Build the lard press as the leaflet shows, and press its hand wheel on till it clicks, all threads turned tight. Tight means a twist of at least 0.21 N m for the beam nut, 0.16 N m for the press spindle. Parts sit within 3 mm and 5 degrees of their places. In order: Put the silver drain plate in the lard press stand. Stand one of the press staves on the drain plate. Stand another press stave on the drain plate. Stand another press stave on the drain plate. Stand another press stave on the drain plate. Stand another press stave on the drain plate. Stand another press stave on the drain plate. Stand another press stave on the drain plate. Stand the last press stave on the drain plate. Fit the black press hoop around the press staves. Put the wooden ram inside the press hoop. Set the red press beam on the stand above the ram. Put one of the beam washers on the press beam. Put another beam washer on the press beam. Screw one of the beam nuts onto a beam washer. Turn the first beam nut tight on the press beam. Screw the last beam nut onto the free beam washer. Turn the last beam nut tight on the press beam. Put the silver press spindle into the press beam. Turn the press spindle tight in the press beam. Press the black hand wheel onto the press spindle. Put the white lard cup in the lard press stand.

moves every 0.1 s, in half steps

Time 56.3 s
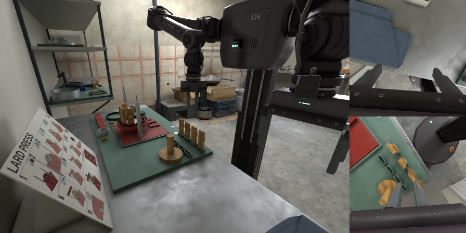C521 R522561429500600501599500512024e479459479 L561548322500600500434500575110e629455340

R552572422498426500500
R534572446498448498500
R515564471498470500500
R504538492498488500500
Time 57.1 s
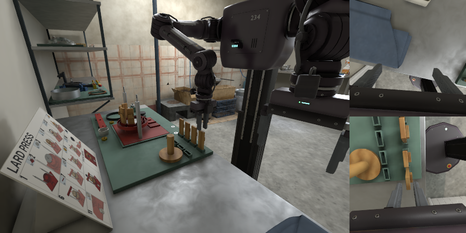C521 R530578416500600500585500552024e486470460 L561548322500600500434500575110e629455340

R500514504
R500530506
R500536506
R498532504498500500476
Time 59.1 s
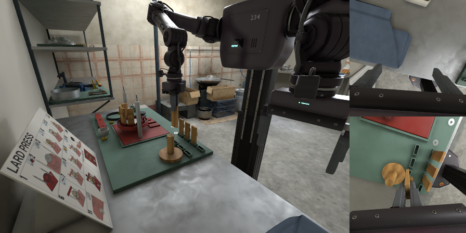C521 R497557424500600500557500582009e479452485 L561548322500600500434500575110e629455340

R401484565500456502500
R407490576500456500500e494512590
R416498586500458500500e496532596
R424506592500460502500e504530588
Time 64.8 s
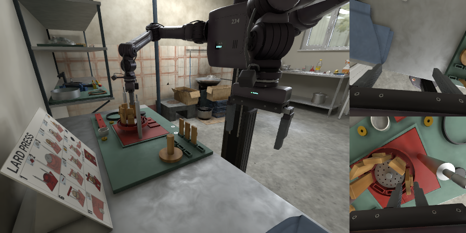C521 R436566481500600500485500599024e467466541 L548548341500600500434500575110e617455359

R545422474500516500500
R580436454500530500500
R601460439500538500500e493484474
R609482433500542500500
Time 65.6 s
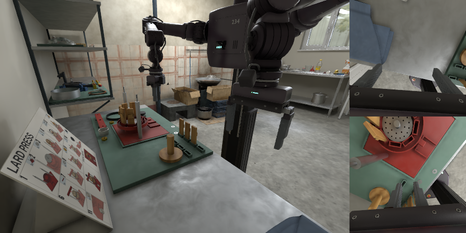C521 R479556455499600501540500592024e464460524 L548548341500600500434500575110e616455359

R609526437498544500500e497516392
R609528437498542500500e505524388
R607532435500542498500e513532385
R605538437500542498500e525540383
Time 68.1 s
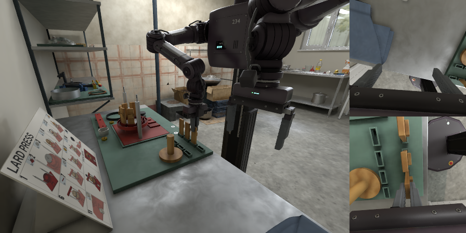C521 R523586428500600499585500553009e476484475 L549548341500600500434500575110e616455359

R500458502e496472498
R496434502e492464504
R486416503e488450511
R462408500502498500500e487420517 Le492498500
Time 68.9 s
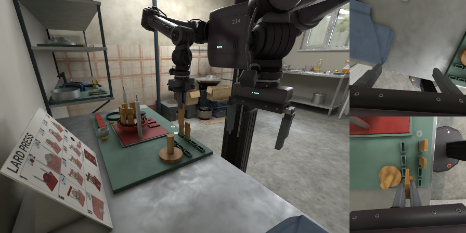C521 R504555426500600499582500558009e470457486 L548548341500600500434500575110e616455359

R389464519500488500500
R389474531500486500500
R392484545500486502500
R396492557500486502500e489490565
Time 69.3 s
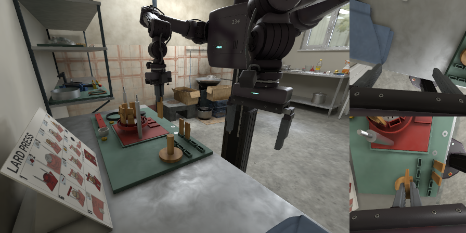C521 R479549432500600500575500566009e466453501 L548548341500600500434500575110e616455359

R405498568500486500500e493492564
R414506582500486500500
R424514594500486502500
R436520599500486502500
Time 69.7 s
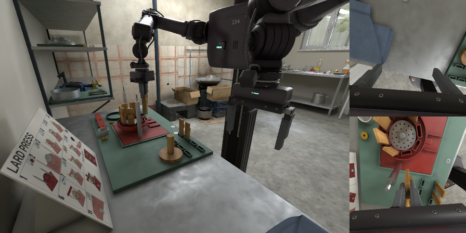C521 R459551449500600500568500574009e465453519 L548548341500600500434500575110e617455359

R447524603502486500500
R457532604502488500500
R465538600500490502500
R477544577500492502500e511532556
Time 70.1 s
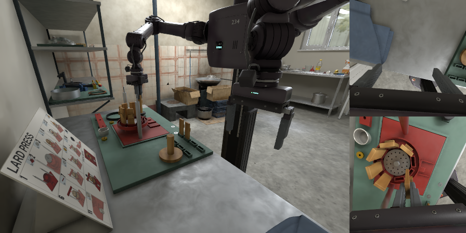C521 R448558472500600500560500580009e466458538 L548548341500600500434500575110e617455359

R488542551e505530530
R495524524e500516510
R500506506
hold
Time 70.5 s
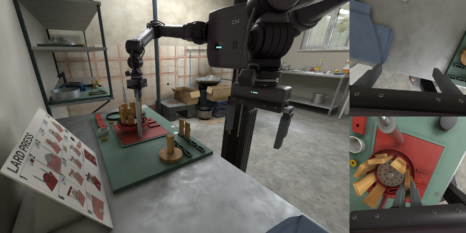C521 R446564479500600500559500581009e467462542 L548548341500600500434500575110e616455359

hold
R504496502500498500500
R502498502
R502504502
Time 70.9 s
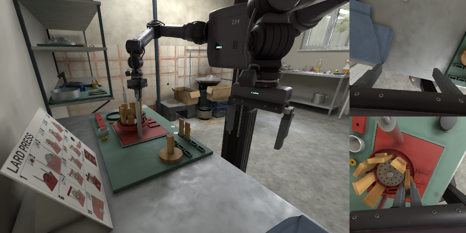C521 R446564479500600500558500581009e467462542 L548548341500600500434500575110e616455359

R502516500
R504526500498500500500e496520494
R502532500e496526496
R502526502
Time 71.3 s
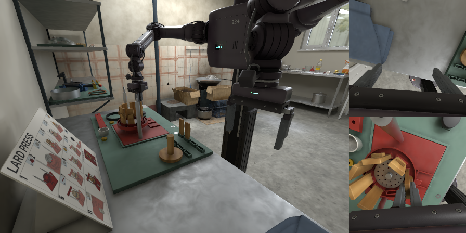C521 R447570478500600500558500581009e467466542 L548548341500600500434500575110e616455359

R502510502
hold
hold
hold
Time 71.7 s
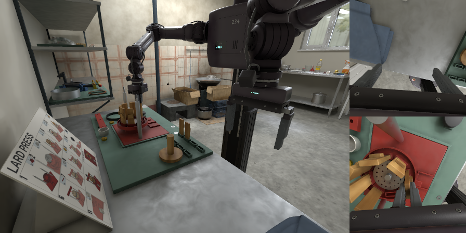C521 R447571479500600500558500581009e467467542 L548548341500600500434500575110e616455359

R502498502500500500512
hold
hold
hold
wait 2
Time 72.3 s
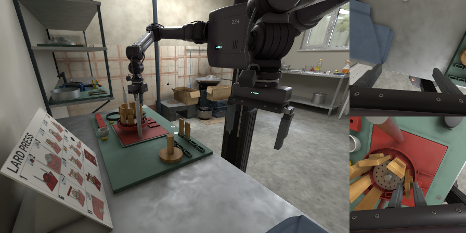C521 R447571479500600500558500581021e467467542 L548548341500600500434500575110e616455359

R502494500500498500503
R502464500
R508432498500492500500
R535420482500464500500
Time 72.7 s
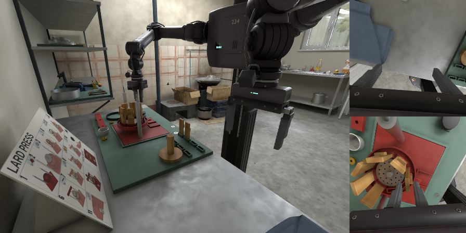C521 R447563478500600499556500583024e468465544 L548548341500600500434500575110e616455359

R565424467500432500500
R580448456502412500500e491472468
R586474452502402500500e488470451
R588492450500398500500e485478445
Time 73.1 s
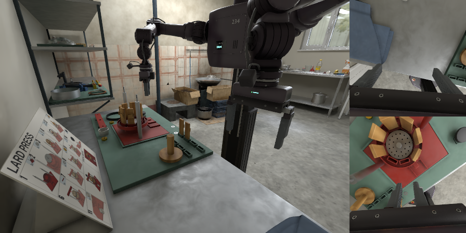C521 R463552469500600500496500600024e467459539 L548548341500600500434500575110e616455359

R588502452500400500500e485486439
R590510452500400498500e487484425
R588516454500400498500e490488416
R588520452500400500500e492494410
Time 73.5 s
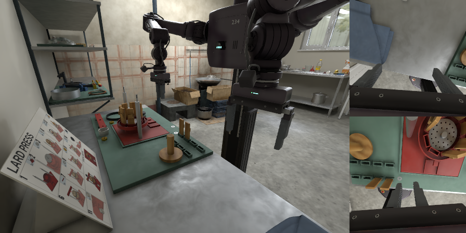C521 R483554458500600501426500568024e464455523 L548548341500600500434500575110e616455359

R588528452500400500500e497500400
R588534452500400498500e505504396
R586542454498402498500e513510395
R584554456498404500500e521522391
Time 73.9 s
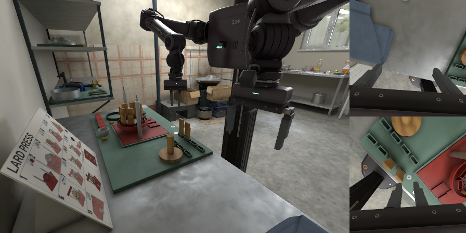C521 R503562447500600501400500496024e466456500 L548548341500600500434500575110e616455359

R576564458498410500500e531532390
R555568471500436498500
R531560485498464498500
R512534495498486500500
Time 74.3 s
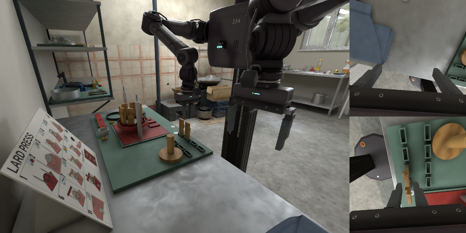C521 R516576440500600501415500448024e472464481 L549548340500600500434500575110e616455359

hold
R500498504
hold
R500500502
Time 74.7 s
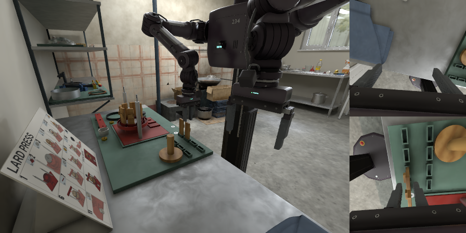C521 R516578440499600500415500447024e472465481 L548548341500600500434500575110e616454359

R500514502498500498500
R500530502
R498536502
R500534502500500500476
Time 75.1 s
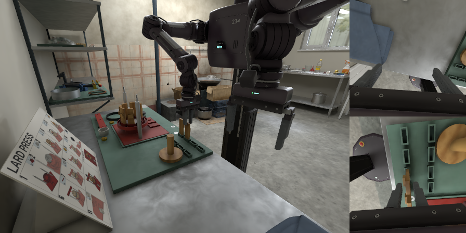C521 R516583440500600500415500447024e472468480 L548548341500600500434500575110e616455359

R500522504
hold
hold
hold
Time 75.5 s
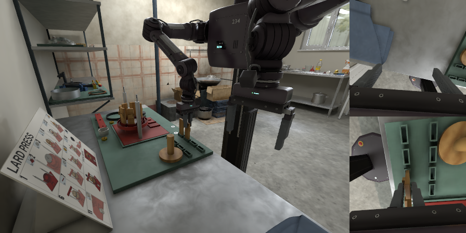C521 R516586440500600500415500447010e472470479 L549548341500600500434500575110e616455359

hold
hold
R500482502
R500460502
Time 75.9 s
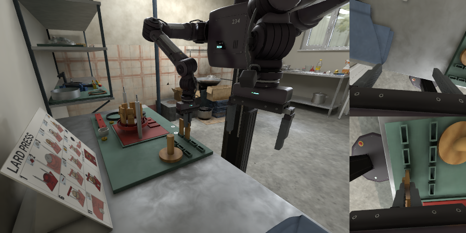C521 R516585440500600500415500447009e472470480 L548548341500600500434500575110e616455359

R494436500500502500500
R486418501500506500500
R460414496500518500500
R430418491500532500500
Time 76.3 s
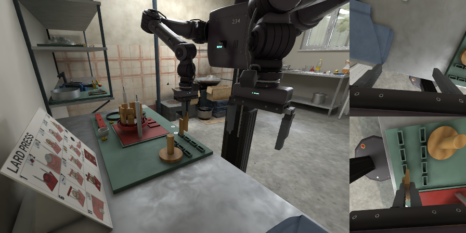C521 R511568439500600499412500453009e470459487 L549548341500600500434500575110e616455359

R404434492500544500500e489460557
R390454497500552500500
R384472509500558500500
R383484521500560500500
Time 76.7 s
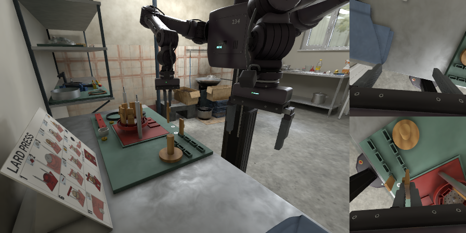C521 R488557438500600499400500491009e466453501 L548548341500600500434500575110e616455359

R384494537500560502500
R388504549502560502500
R397512561502558500500
R407520568500554500500e496516552
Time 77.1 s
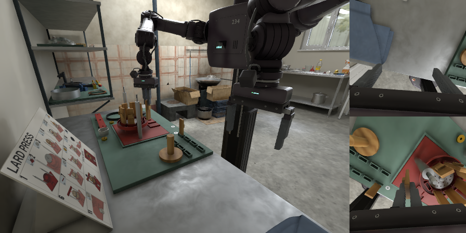C521 R462558447501600500407500536009e464456515 L548548341500600500434500575110e617455359

R427528561500544502500
R448530548500530502500
R473520527500516502500
R494508510
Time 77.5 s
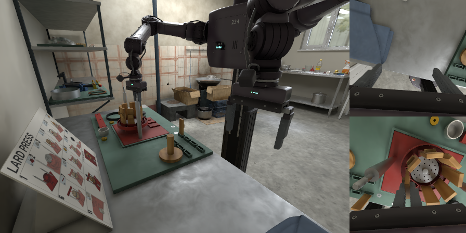C521 R450564458500600500419500558009e463460522 L548548341500600500434500575110e617455359

hold
R504498500
hold
R502506500
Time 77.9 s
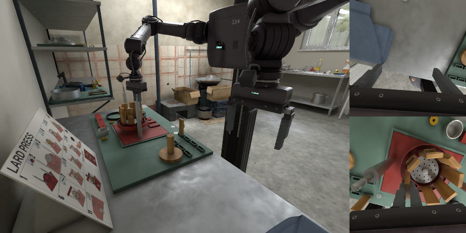C521 R450564458500600500419500558009e463460522 L548548341500600500434500575110e617455359

R504520500
R504530502
R502534502
R502522500
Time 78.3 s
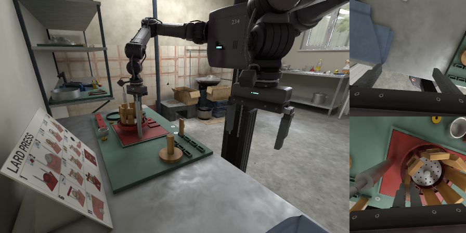C521 R450570457500600500419500558009e463463520 L548548341500600500434500575110e617455359

R502506502
hold
hold
hold
R502500502500500500512
